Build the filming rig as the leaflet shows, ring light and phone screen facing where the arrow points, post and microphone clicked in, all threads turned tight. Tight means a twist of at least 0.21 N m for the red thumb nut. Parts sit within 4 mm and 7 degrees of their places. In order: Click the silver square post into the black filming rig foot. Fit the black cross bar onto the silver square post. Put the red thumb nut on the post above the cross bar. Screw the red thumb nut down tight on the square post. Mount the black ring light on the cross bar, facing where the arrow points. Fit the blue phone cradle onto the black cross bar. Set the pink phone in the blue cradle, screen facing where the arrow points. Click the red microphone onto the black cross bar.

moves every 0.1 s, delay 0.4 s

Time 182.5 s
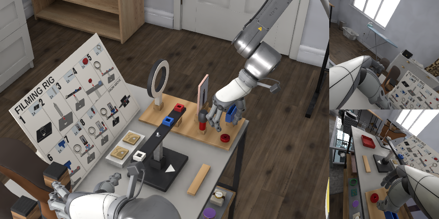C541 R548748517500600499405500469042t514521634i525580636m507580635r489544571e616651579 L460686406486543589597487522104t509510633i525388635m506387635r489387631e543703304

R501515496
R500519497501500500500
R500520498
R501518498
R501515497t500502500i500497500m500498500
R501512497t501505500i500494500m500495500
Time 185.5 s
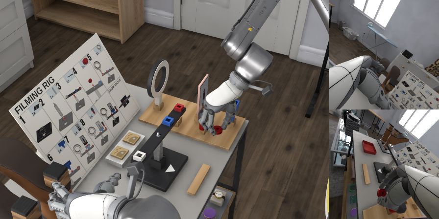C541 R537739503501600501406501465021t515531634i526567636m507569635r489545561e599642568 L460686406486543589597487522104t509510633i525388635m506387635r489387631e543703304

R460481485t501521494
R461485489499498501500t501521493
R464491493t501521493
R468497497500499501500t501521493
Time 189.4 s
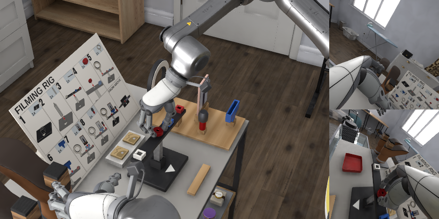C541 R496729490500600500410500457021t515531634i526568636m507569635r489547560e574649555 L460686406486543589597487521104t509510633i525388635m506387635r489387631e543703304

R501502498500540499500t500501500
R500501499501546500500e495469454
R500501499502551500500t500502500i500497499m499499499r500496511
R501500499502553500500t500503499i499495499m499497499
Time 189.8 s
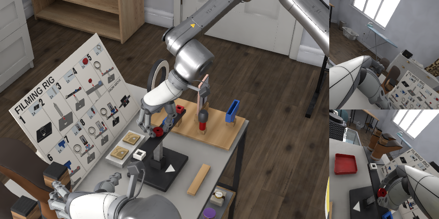C541 R496729490501600499401500486024t515530634i526569636m508571635r489547560e574639545 L460686406486543589597487522104t509510633i525388635m506387635r489387631e543703304

R501500499502553500500t501507498i499493498m500495498r500498507e486497458
R500500499502553500500t500507498r500501498
R501500499501553500500t500507499r500500497
R501500499501553499500t500507499r500500497e483516478
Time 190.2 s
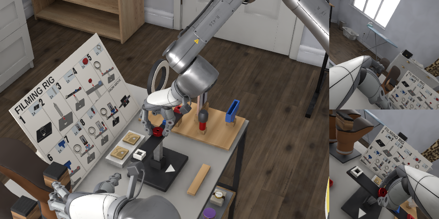C541 R496729490500600498417501556024t515531634i526569636m507572636r489543568e568629522 L460686405486543589597487521104t509510633i525388635m506387635r489387631e543703304

R501500498501552499500t500507498r500500497
R501500498501551500500t500507498m499497499e480529500
R501501498500552500500t500505499i499495499r500501497
R501501499500552499500t500505499m500497499
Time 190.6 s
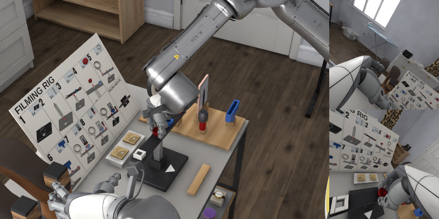C541 R496729490500600499485501599022t515530634i526568636m507570635r489544567e559634504 L460686406486543589597487522104t509510633i525388635m506387635r489387631e543703304

R501500498500552499500t500505499i499496499m500498499r500501499
R501501498500544500500t500503500i499499500m500499500r500500501
R501501499500533500500t500501500i500501500m500501500r500499501
R501500498500513500500t500500499
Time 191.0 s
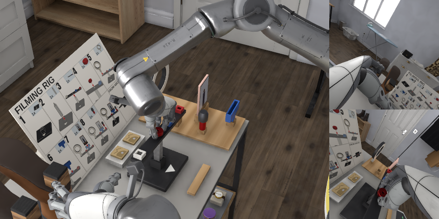C541 R496729490499600500560501580023t515530634i527567636m507570635r489545563e550648501 L460686406486543589597487522104t509510633i525388635m506387635r489387631e543703304

R500501498500491500500t500500499i500501499m500502500
R500500498500470500500t500500499m500502500e509481502
R500499499500456500500t500499500i500502500m500503500
R500497499500449500500t499495500i499506500m500506500r500500501
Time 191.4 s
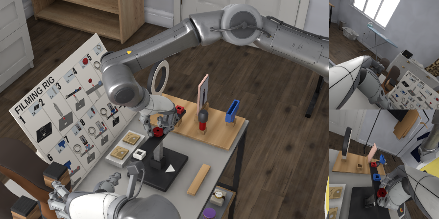C541 R496729490500600500590500543025t515529634i527569636m507570635r489544564e547656504 L460686406486543589597488522104t509510633i525388635m506387635r489387631e543703304

R499497500501446500500t499491500i499511500m500508500r500500504
R499497500501446501500t499494500i499508499m500505500r500500505e523465519
R499497499500446501500t500498500r500500505
R500497498500446500500
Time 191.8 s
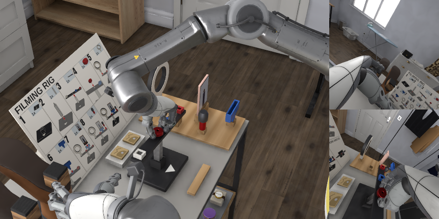C541 R496729490500600499552501585030t515527634i527572636m507574635r489544564e551647502 L460686405486543589597487521104t509510633i525388635m506387635r489387631e543703304

R500498498501447500500r500500502e526478541
R500499498500446501500
R500499498500446501500
R501500499500446500500t501504500i500497500m500496500e526500561
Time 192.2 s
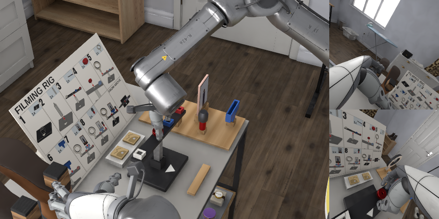C541 R496728490501600499474501597042t514522634i526580635m507579635r489544570e559635509 L461686406486543589597487521104t509510633i525388635m506387635r489387631e543703304

R501501499500447500500t501507500i500493500m500492500
R500502498499449501500t502510500i500490500m500493500
R501503499499451501500t500503500i500496500m500495500
R501502499499456501500t500502500i500496500m500496500
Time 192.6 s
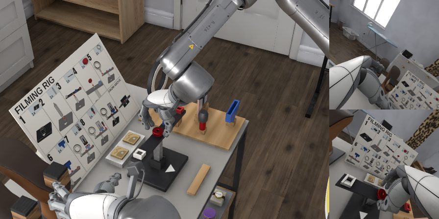C541 R496728490501600500412501548040t514523634i526579635m507578635r489544571e568631527 L461686406486543589597487521104t509510633i525388635m506387635r489387631e543703304

R499500500499464501500i499500500m500499500
R499500500499479501500t500506499i499497500m500497499r500500499e512527534
R500500499499501501500t501512497i499496499m500495498r500500497
R501500497499520501500t501510497m500496498
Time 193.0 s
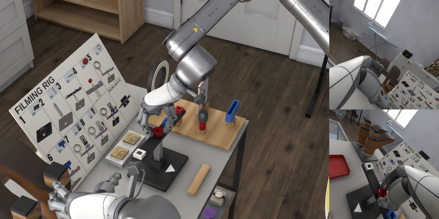C541 R496729490501600501402501479026t515529634i526572635m507571635r489544571e573643549 L460686406486543589597488521104t509510633i525388635m506387635r489387631e543703304

R501500496500534500500t500510498i500496499r500500497
R500499497500542500500t500511497i500495498r500500497
R500499497501548500500t500510498m500497499r500500497
R500499497501551500500t501513497i499493499m500495499r500500497e489481454
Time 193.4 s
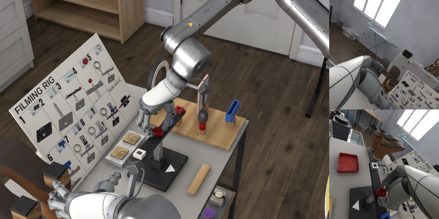C541 R496729490500600500403500476022t515531634i525570635m507568634r489544568e574643549 L460686406486543589597488522104t509510633i525388635m506387635r489387631e543703304

R499499497502552501500t501512497i499493499r500501497
R499499497502553501500t501513497m500494499r500501497
R499500497501553500500t501513496m500495498r500501497e484506466
R499500498501553500500t501512497i499494498m500496498r500501498
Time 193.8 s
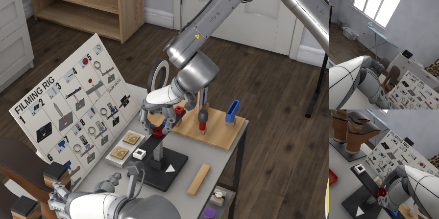C541 R496729490501600498410502544022t515532634i526570635m507568634r489544565e569631528 L460686406486543589597487521104t509510633i525388635m506387635r489387631e543703304

R499500498501553500500t500510497i499495498
R499500498501552499500t500509498i499496499m499497499r500502499
R498500499501552499500t500509498e482525492
R499500499500553500500t501511498i499495499
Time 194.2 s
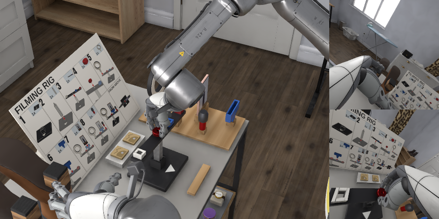C541 R496729490500600499470501595021t515531634i525569635m507567635r489545561e560634508 L461686406486543589597487521104t509510633i525388635m506387635r489387631e543703304

R499500499500553500500t501511497
R499501499500551500500t500508498i500495499
R499501499500542500500t500503499i500498499m500499499
R500500500500529499500t500499500i500501500m500501500
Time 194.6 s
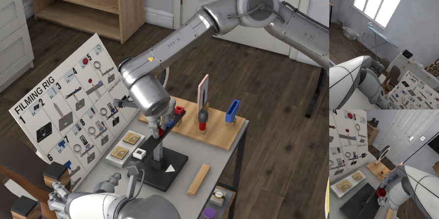C541 R496729490500600500538500592022t515531634i525570635m506568635r489547560e553642501 L460686406486543589597487522104t509510633i525388635m506387635r489387631e543703304

R500500500500507499500t500499500e501501510
R500501499500485500500t500499500i500501500m500501500
R500500498500466501500i500502500m500501500
R500498499500453500500t500497500i500503500m500504500
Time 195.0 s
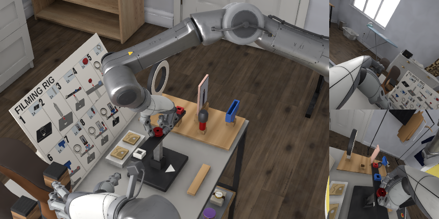C541 R496729490500600500590500543023t515530634i525570635m506568635r489547560e546656504 L460686406486543589597487522104t509510633i525388635m506387635r489387631e543703304

R500497499501448500500t499494500i500507500m500509500r500498503e519465508
R500497499501447500500t499492500m500510500r500497507
R500498498500448500500t499495500m501506500r500497507
R500499499500448500500r500499506e525471530
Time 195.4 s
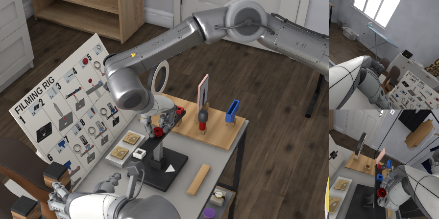C541 R496729490500600499562500578027t515528634i525573635m506571635r489547560e550649501 L460686406486543589597487521104t509510633i525388635m506387635r489387631e543703304

R500500499500447501500r500500504
R500500498500447501500r500500503
R500499498500448500500e525486550
R501500499499448500500t500503500i500498500m500499500r500500501
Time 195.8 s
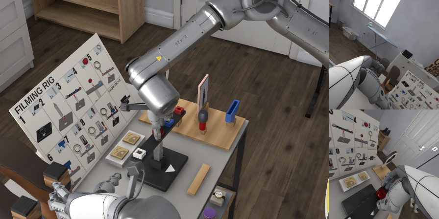C541 R496728490501600500487500599042t514522634i525579636m507580635r489544568e558636505 L460686406486543589597487521104t509510633i525388635m506387635r489387631e543703304

R501501498499448500500t501506500i500494500m500495500
R501502499499448501500t501509500m500492500e524514566
R500503500499450501500t501505500i500495500
R500503499499453500500t501504500i500495500m500495500
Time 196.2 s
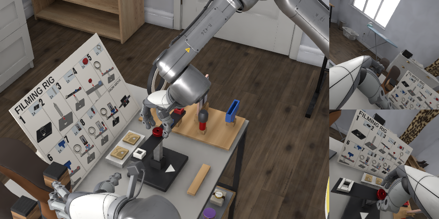C541 R496728490501600500419501559041t514522634i525579635m507579635r489544571e567630522 L460686406486543589597487521104t509510633i525388635m506387635r489387631e543703304

R500502500499460500500t500500499i500499500m499500500
R500501501498469500500t500506498i500497499m500498499r500500499
R499500500498481500500t501511497i499496498m500496498r500500497
R499500500498492500500t501514497i499494498m500494498
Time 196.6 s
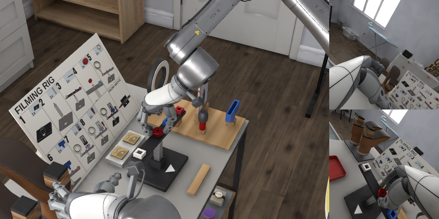C541 R496729489501600502401501487027t515529634i525572636m507572635r489544571e573639544 L461686406486543589597488521104t509510633i525388635m506387635r489387631e543703304

Rt501513497r500500497
Rt501512497r500500497
Rt501512497r500500497
R500501498500507500500t501513497r500500497
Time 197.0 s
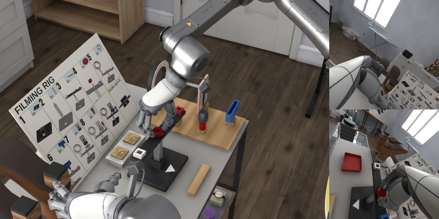C541 R496729490500600501410501457023t515531633i525570635m507570634r489544568e574650555 L460686406486543589597487521104t509510633i525388635m506387635r489387631e543703304

R500501498500517500500t501513497r500501497e507479491
R500501497500528500500t500513497r500501497
R500501498500538500500t500513497r500501497
R500501498501545500500t500513497r500501498
